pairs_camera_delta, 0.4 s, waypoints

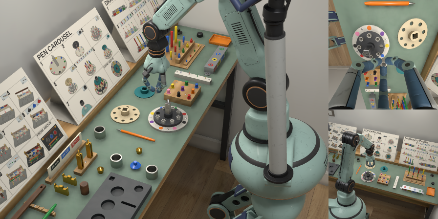R -28 -81 1827, 0 79 62, -58 -50 64, 10, tips 0 -12 146, 12 6 146, -11 7 146. Base. Camera 1187, 0 -79 -61

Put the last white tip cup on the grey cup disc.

position x=+3 y=+49 z=+23 rotation rx=-0.5 ry=+8.5 rz=+6.6 grip=-10 thumb thumb_x=+0 thumb_y=+8 thumb_z=-4 index index_x=-10 index_y=-6 index_z=-6 middle middle_x=+8 middle_y=-6 middle_z=-5 | base forward=+0 left=+0 turn_left=+0.0
